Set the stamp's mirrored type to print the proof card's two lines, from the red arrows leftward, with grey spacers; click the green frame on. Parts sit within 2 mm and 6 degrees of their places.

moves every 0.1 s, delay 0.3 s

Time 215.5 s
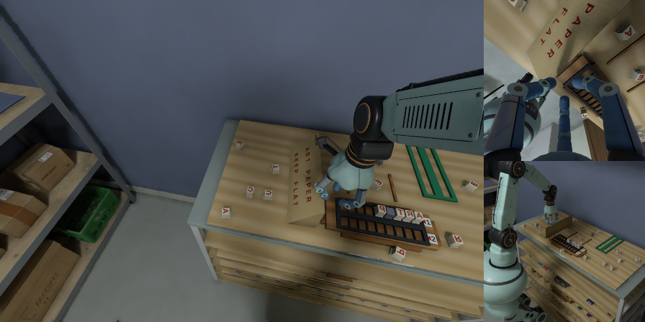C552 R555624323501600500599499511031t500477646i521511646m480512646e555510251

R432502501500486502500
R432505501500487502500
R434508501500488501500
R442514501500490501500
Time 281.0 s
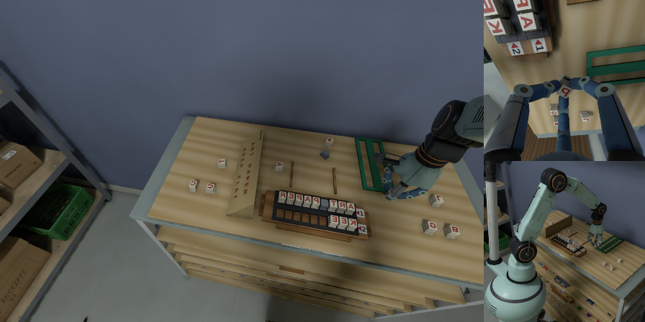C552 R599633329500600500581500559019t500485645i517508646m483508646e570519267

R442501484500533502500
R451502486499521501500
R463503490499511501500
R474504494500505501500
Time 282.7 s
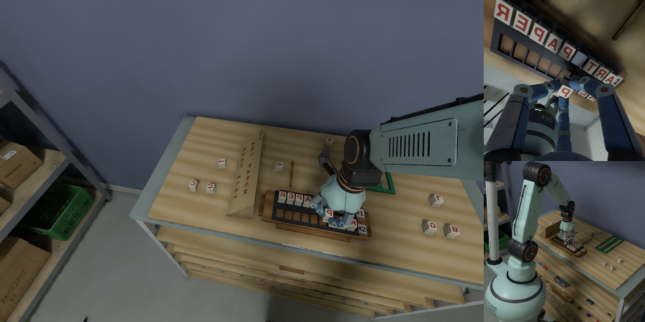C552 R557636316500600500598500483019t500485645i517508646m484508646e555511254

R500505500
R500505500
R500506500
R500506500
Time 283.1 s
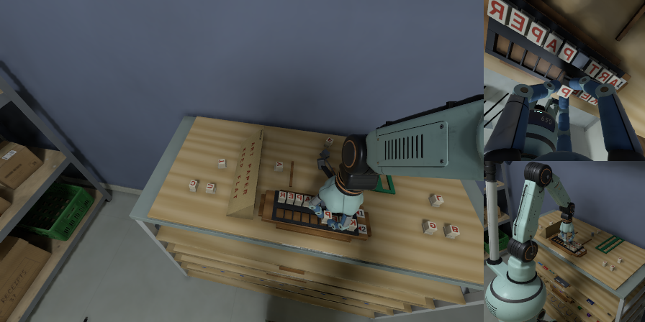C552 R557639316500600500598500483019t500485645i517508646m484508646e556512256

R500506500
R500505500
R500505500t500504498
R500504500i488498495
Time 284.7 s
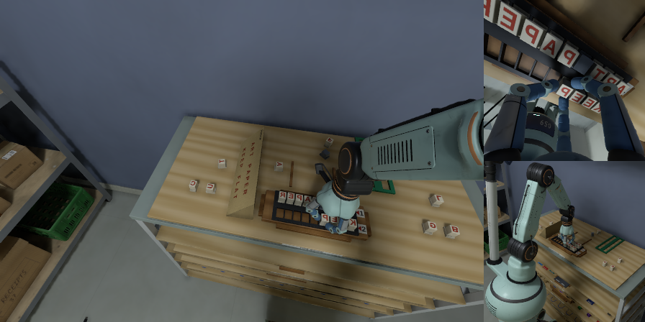C552 R557644316500600500598500483025t500482645i519510646m481510646e556514260

R511483540500490500500t500497501i500501501
R514491555499484500500
R515496560500479500500
R516498561500477500500
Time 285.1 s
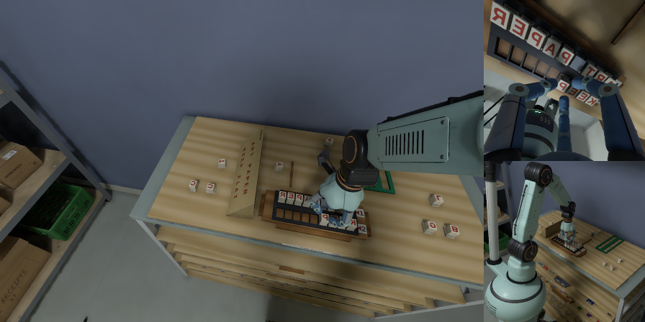C552 R558636320500600500599500486028t500479646i520511646m480511646e556513258

R516499560501476500500
R516501560501476500500
R516502558501477499500
R514502551501482499500
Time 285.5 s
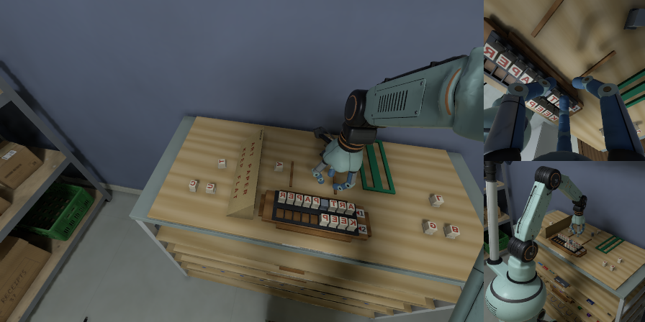C552 R564634344499600499599501514030t500477646i520511647m480511647e558521273

R512503544501487500500
R509504533501492500500
R506506523
R503505512501499500500
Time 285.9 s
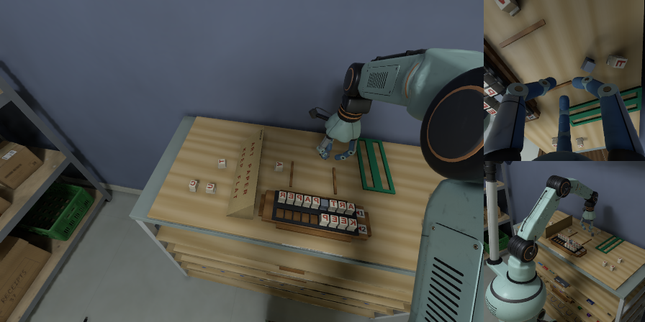C552 R571634369500600499589501545030t500477646i520511647m480511647e561536290

R501502504
hold
hold
R499514500501498499500
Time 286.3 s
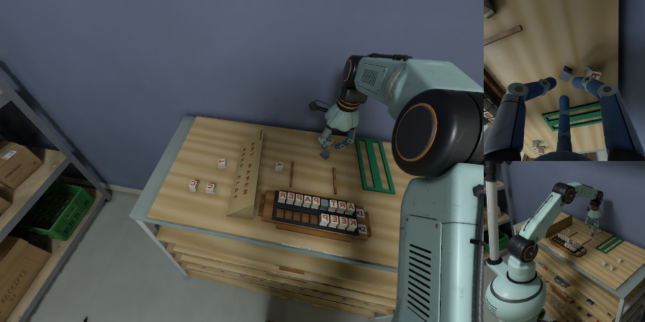C552 R573637380499600499585501552030t500477646i520511647m480511647e563546298

R498528499501496499500
R499530499500496499500
R500522500t500505500i495497500m505497500
R500514499
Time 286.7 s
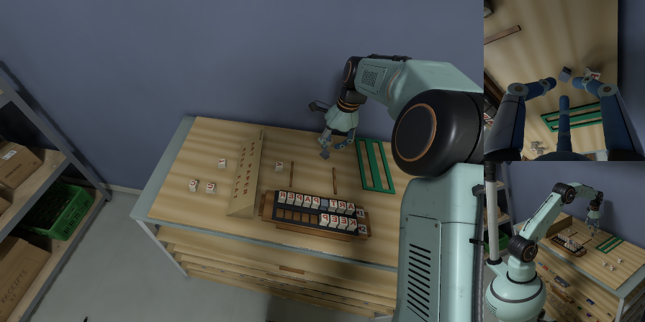C552 R574637380500600500585500552030t500477646i520511647m480511647e563547298

Ri495497500m505497500
Rt500505500i499500499m501500499
Rt500501499i496499498m504499498
Rt500503498i492496496m508496496
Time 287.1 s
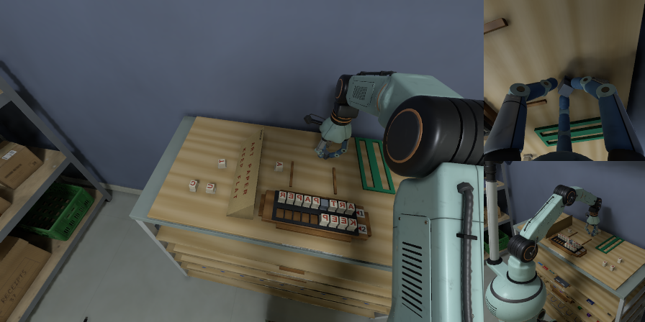C552 R573649379501600500583499556024t500480646i518510647m482510647e563550300

Rt500505497i488494495m512494495
Rt500506497i487493494m513493494
Ri487495494m513495494
hold
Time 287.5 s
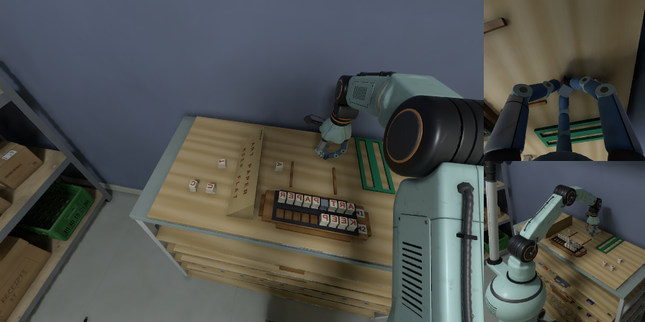C552 R573649379501600500583499556020t500484645i517508647m483508647e563550300

hold
hold
R499484498
R497469493500502500500
R491463475500509500500
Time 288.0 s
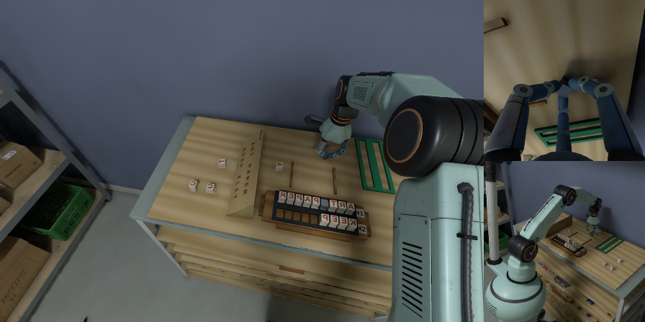C552 R573649379501600500583499556018t500485645i517507646m484507646e563550300

R485467457500516500500
R480476444500521500500
R477488438499524500500
R476496437499525500500
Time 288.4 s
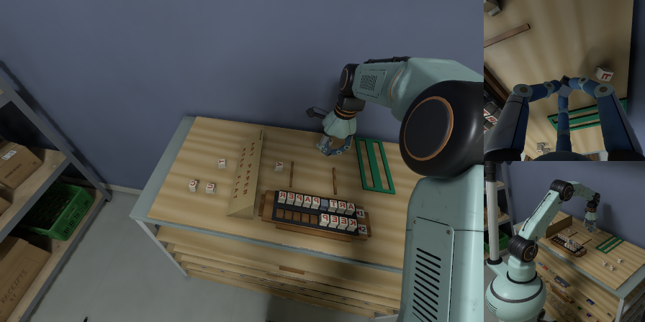C552 R570637372501600501588499548018t500485645i517507646m484507646e561541294

R477500436499525500500
R477502436499525501500
R477504438499524501500
R480509447499517500500
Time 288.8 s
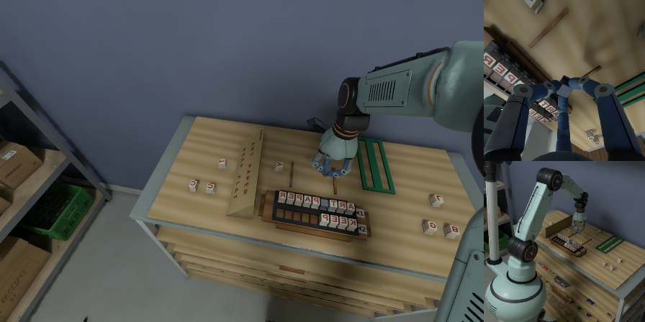C552 R562632349502600501598498520018t500485645i517507646m484507646e557522275

R484514458499510500500
R491519476499505500500
R497520493
R500513500i487497494m513497494
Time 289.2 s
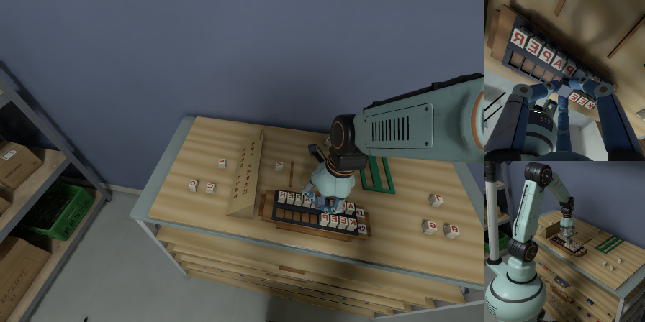C552 R552634321502600500599498486018t500485645i517507646m484507646e554513258

hold
R500500500
hold
hold
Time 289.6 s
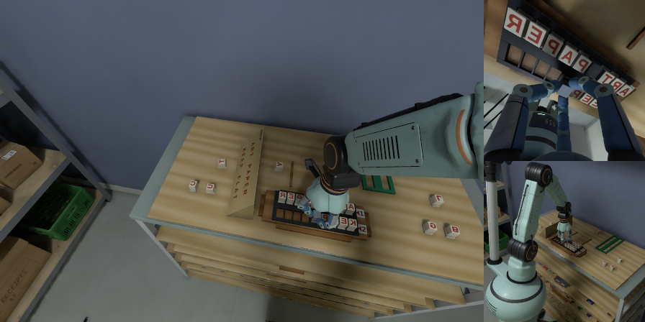C552 R551641317502600499599498483018t500485645i517507646m484507646e554513259

R500500500
R500501500
R501502500500501500500
R501503500
R500504500i486497494
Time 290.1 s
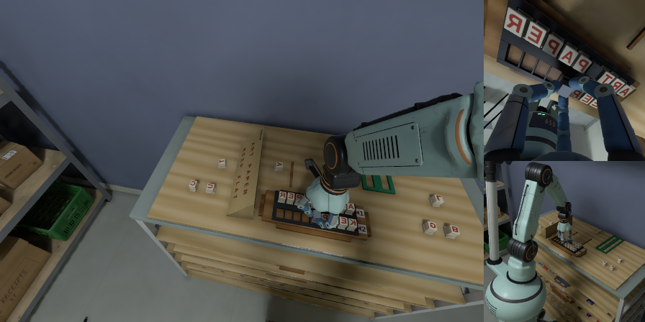C552 R551641317502600499599498483018t500485645i517507646m484507646e554513259

R500506500
R500506500
R500505500m514497494
R500503500t500504499
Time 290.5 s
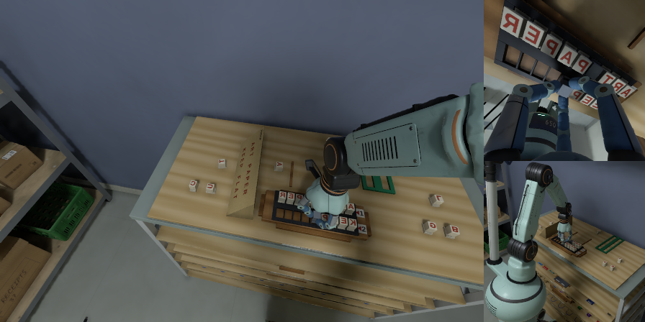C552 R551642317502600499598498482018t500485645i517507646m484507646e554514260

hold
hold
hold
Rt500502499i492498497m508498497
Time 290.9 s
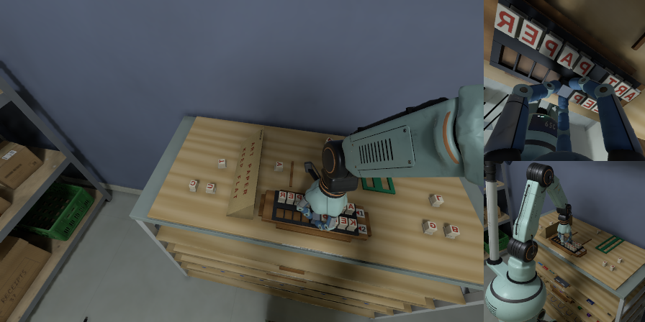C552 R551644317502600499598498482018t500485645i516508646m484507646e554515262

Rt500500499i499500500m501500500
Rt500498500i502501500m498501500
Rt500496500i503502500m497502500
Rt500496500i503502499m497502499
Ri502502500m498502500
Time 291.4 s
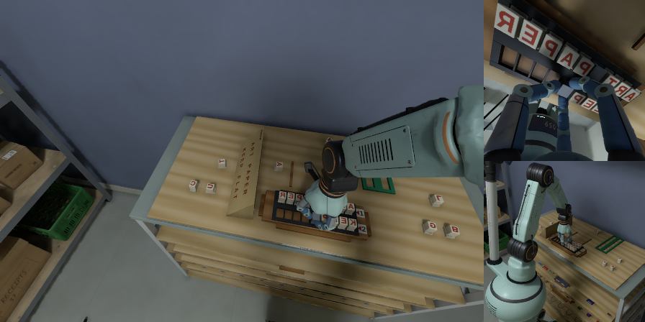C552 R551644317502600499598498482020t500485645i517508647m483508647e554515262

Rt500498501
Rt500497501m499502500
R500494500t500497501i500501500m500502500
R501481501i500501500
R504475511500495500500t500498501
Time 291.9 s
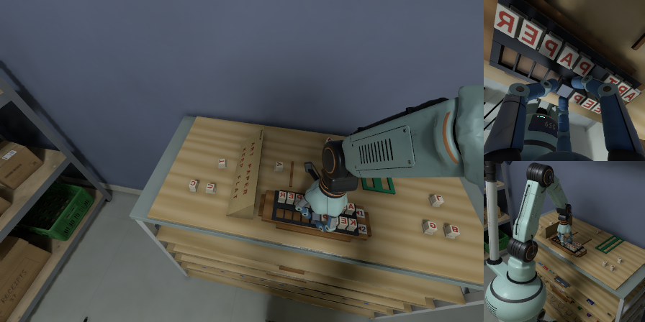C552 R551644317502600499598498482027t500480645i520510646m480510646e554515262

R512480530500483500500
R517488543500471500500
R518493545500460500500
R516497542500454500500
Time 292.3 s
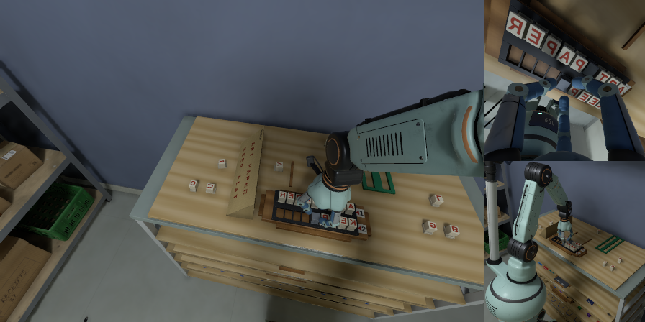C552 R552637320502600500599498485030t500477646i520511647m480512646e554513258

R515499539500452500500
R515499539501451500500
R515500539501452500500
R515500538500451500500
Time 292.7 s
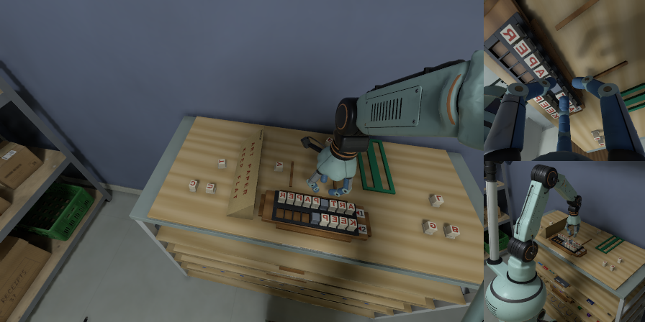C552 R559634338501600500592499539031t500476647i520511647m480512646e556518268

R515500538500451499500
R516500538501452499500
R516500539501451500500
R515501539500452500500
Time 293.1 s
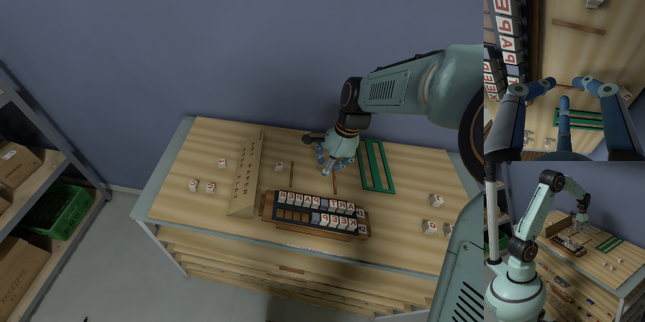C552 R565634355500600500543500590031t500476647i520511647m480512646e559526280

R515501539500452499500
R515501539501456499500
R516502541501463500500
R514504536500474500500
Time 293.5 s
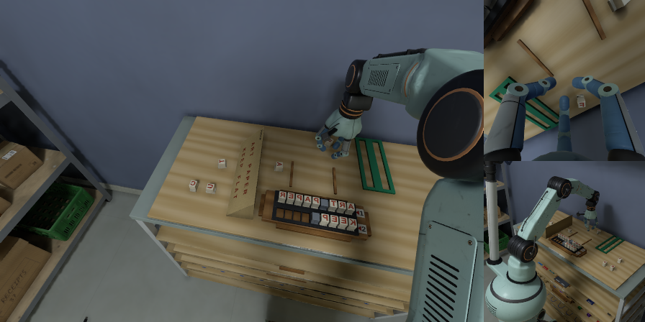C552 R572634372499600500472500596031t500476647i520511647m480512646e562538292

R511505527501486499500
R507504517501495499500
R503502508501499500500
hold
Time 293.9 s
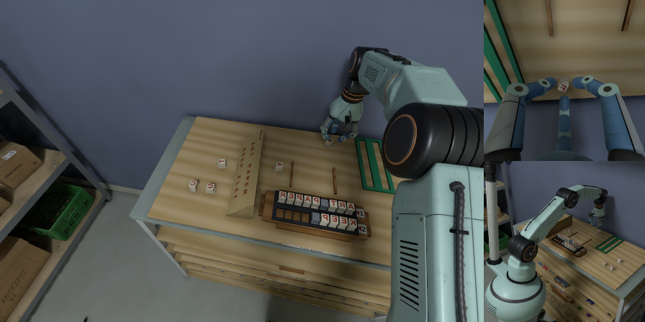C552 R578635388499600499426500567031t500476647i520511647m480512646e565557304

hold
hold
hold
R501514502500501500500
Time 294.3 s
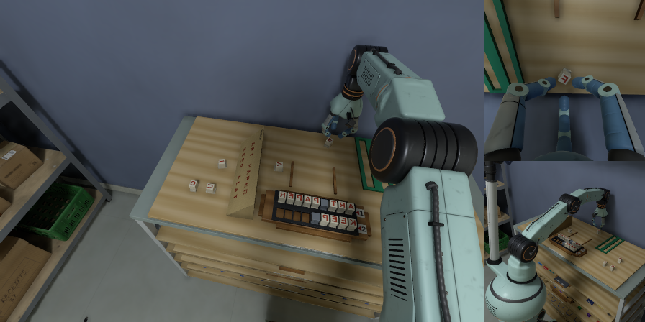C552 R580636393499600500423500564031t500476647i520511647m480512646e566564307

R502528503500502499500
R502530502
R500523501t500505500i496498500m504498500
R500513500
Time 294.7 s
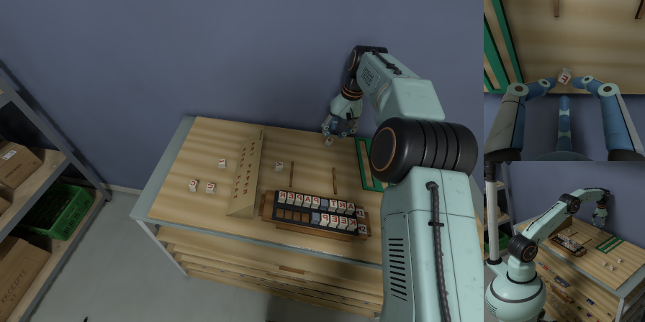C552 R580638393500600500423500564031t500476647i520511647m480512646e566565308

Rt500506500i496498500m504498500
Rt500505500i499500500m500500501
Rt500502499i496498499m503498499
Rt500504497i492496496m508496496
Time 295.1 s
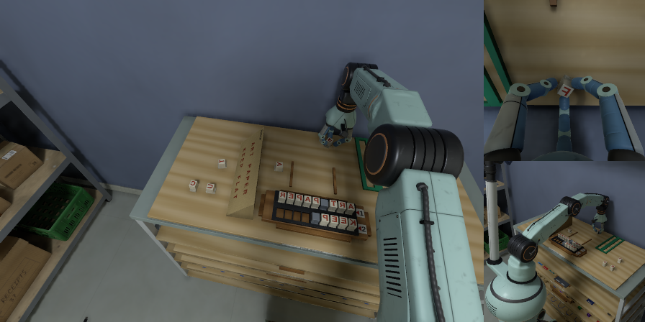C552 R581648393500600500424500565025t500480647i518510647m482511647e567569309

Rt500506496i488494494m512493494
hold
Rm511495495
Rt500503498i491496496m509497496
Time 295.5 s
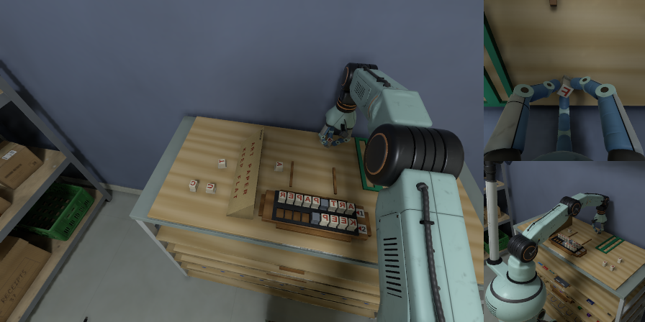C552 R581648393500600500424500565022t500484646i518510647m482510647e567569309

Rt500502499i493497497m507498497
hold
Ri493498497
R500498500
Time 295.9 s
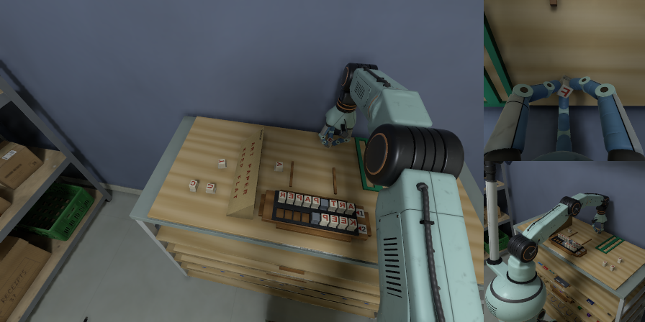C552 R581648393500600500424500565019t500485645i516508646m483508646e567569309

R499485498500502500500
R497472494500505500500
R490465480500517501500
R483467465500531501500
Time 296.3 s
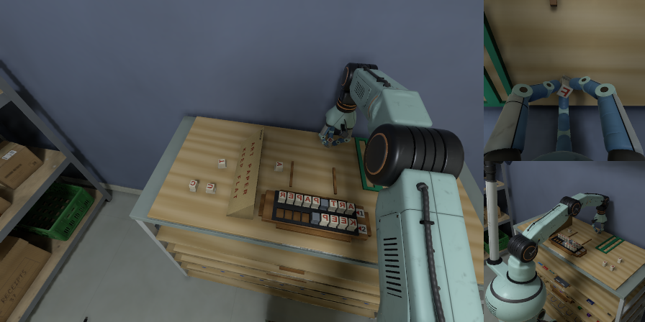C552 R581648393500600500424500565020t500484645i517508646m483508646e567569309

R480476458500541500500t500503499i492498497m508498497
R480487457499547500500t500504498i491497496m509497496
R480495457499549501500t500505498i490496495m510496495
R479498457499549501500i489496495m511496495
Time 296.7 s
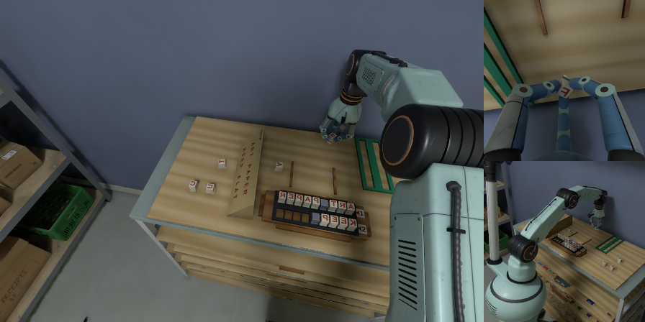C552 R577635385500600500443500582020t500484645i517508646m483508646e564551301

R479499457499549501500
R479500457499550501500
R479500456499550501500
R479500456499550501500
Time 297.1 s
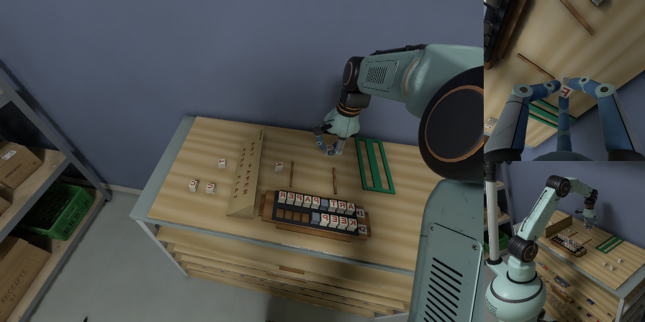C552 R568631366500600500512500599019t500485645i516508646m483508646e560533287

R479500457500550501500
R479501457500550501500
R478502455499548501500
R478504455499544501500
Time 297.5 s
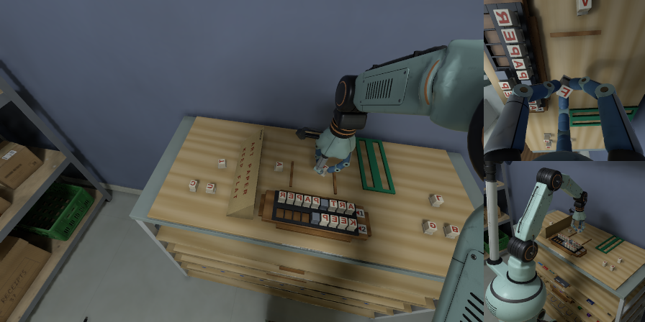C552 R559631348500600500576500565019t500485645i516508646m483508646e556521274

R481509459499533500500
R484514466499520500500
R490518481499509501500
R496519494t500503499i491498497m509498497
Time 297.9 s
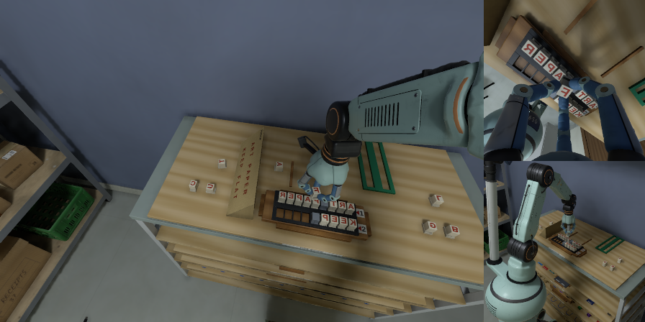C552 R549632328500600501600500500019t500485645i516508646m483508646e554514260

R499512500500501500500t500502499i493499497m507499497
R500504500
R500500500500500500500i492498497m508498497
hold
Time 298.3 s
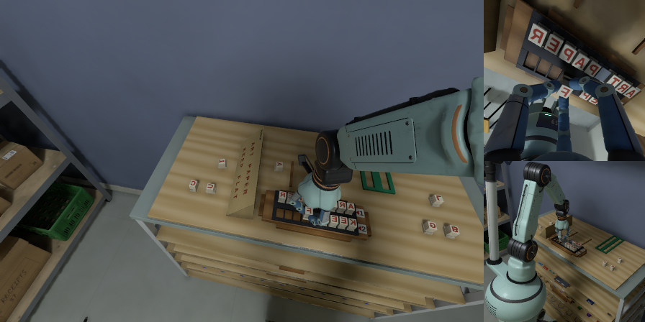C552 R545639319500600500598500481019t500485645i516508646m483508646e553513259

hold
R501501500
R502503499
R502504499
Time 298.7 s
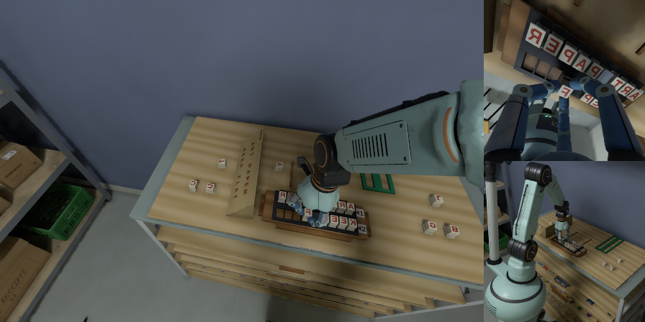C552 R545640319500600500598500481020t500485645i517509646m483509646e552513260

R501505500
R500506500
R500506500
R500504500
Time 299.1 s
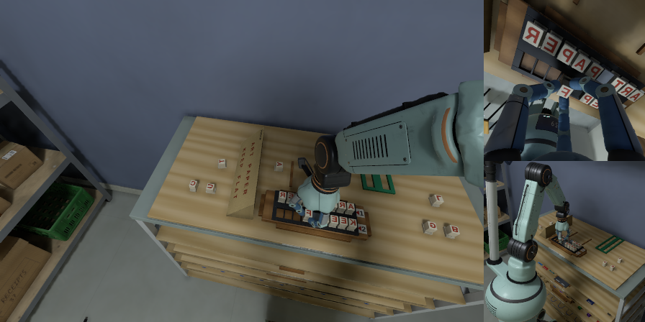C552 R545641318500600500598500481020t500485645i517509646m483509646e553514260

hold
hold
Rt500501500i495499498m505499498
Ri499500500m501500500
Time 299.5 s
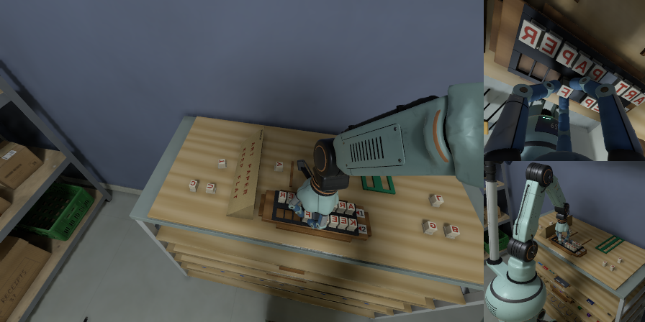C552 R545643318500600500598500481020t500485645i517509646m483509646e552515262

Rt500498500i501501500m499501500
Rt500497500i503502500m497502500
hold
Rt500498500
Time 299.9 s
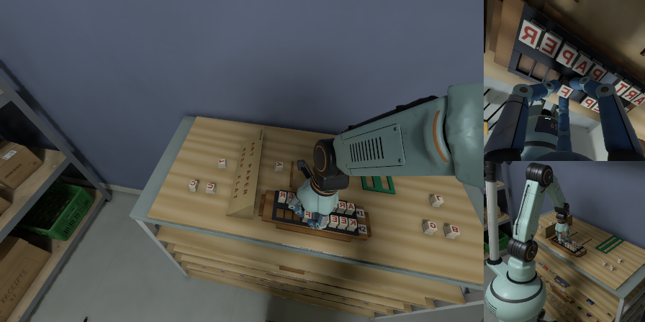C552 R545643318500600500598500481020t500484645i517509646m483509646e552515262

Rt500498500
Rt500497501i500501500
R501496500t500496501m500501500
R504484500
R513475502500501500500
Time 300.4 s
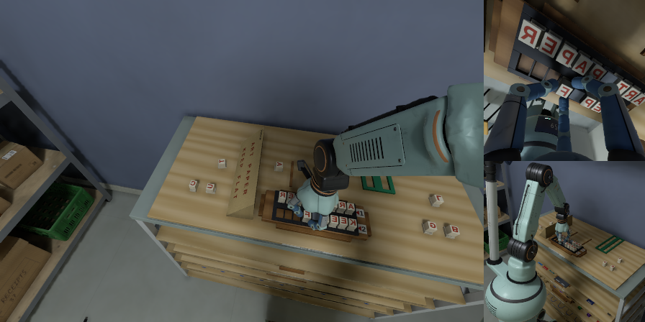C552 R545644318500600500598500481027t500480645i520510646m480511646e552515262

R535479505500505500500i501501500
R555488508500510500500
R565494510499517500500
R566498510499521500500
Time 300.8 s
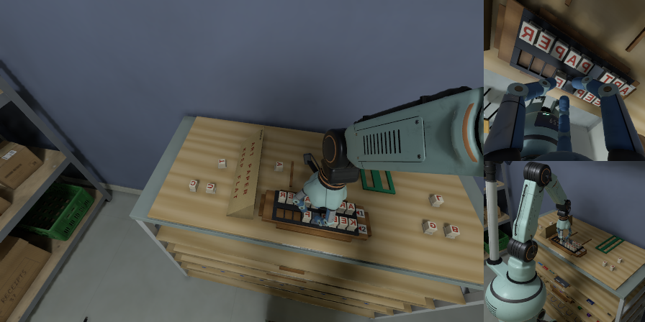C552 R550636319500600500598500480030t500477646i520511646m480511646e554513258

R567500510500523499500
R568500510500524499500
R567501510500524499500
R567501510500524499500
